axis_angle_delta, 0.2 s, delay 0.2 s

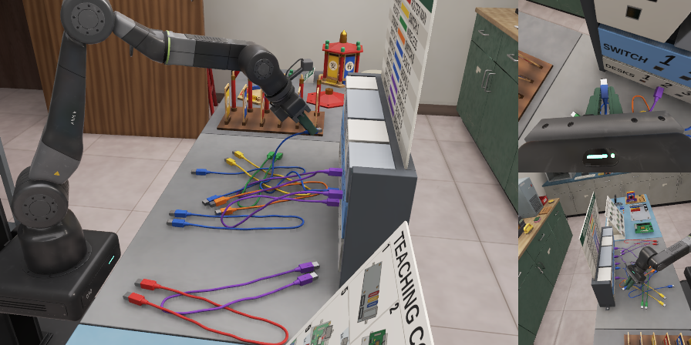R 670 240 121, 55 30 -78, 47 -88 0, 13. Base. Camera 699 -854 591, -13 87 -48, 99 14 0

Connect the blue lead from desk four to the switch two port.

position: 0.1 -9.0 3.9; rotation: -0.02 0.01 -1.00 24.7; gripper: 0.0
base: 0.0 0.0 0.0
